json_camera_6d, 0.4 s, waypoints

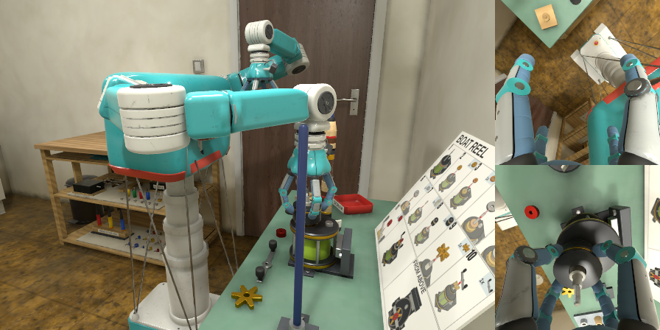R 124 87 605, 1 96 26, 13 26 -96, 52, tips 0 -33 123, 33 0 123, 0 32 123, -32 0 123. L 40 -199 948, 2 96 27, -33 26 -91, 126, tips 0 73 123, 73 0 123, 0 -73 123, -73 0 123. Base. Camera 372, -2 -96 -27
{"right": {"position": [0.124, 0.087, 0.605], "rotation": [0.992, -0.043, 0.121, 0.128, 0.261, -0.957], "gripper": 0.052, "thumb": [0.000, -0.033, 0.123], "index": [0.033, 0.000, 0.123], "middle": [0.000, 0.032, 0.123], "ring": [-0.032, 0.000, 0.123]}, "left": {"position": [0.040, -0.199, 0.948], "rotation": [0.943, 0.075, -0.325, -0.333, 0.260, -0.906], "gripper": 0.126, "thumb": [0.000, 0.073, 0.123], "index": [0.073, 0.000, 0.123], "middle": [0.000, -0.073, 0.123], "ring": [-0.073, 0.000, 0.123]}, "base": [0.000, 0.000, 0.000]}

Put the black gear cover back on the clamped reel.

{"right": {"position": [0.124, 0.102, 0.610], "rotation": [0.985, -0.054, 0.163, 0.171, 0.259, -0.951], "gripper": 0.037, "thumb": [0.000, -0.015, 0.116], "index": [0.007, 0.000, 0.112], "middle": [0.000, 0.005, 0.112], "ring": [-0.006, 0.000, 0.112]}, "left": {"position": [0.040, -0.199, 0.948], "rotation": [0.943, 0.074, -0.325, -0.333, 0.260, -0.906], "gripper": 0.126, "thumb": [0.000, 0.073, 0.123], "index": [0.073, 0.000, 0.123], "middle": [0.000, -0.073, 0.123], "ring": [-0.073, 0.000, 0.123]}, "base": [0.000, 0.000, 0.000]}
